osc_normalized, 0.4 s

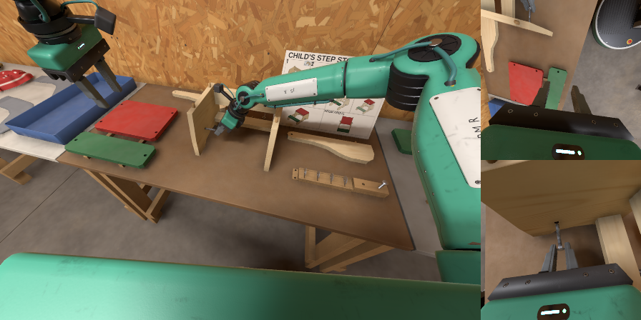R 650 122 79, 13 55 -82, 98 -22 0, 17. L 480 328 323, 17 1 -99, -98 15 -16, 44. Base. Camera 132 7 538, 63 4 -77, 6 -100 0

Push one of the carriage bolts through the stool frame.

[0.006, 0.040, 0.002, -0.016, 0.001, -0.014, 1.00, 0.000, 0.000, 0.000, 0.000, 0.000, 0.000, 0.20, 0.000, 0.000, 0.000]
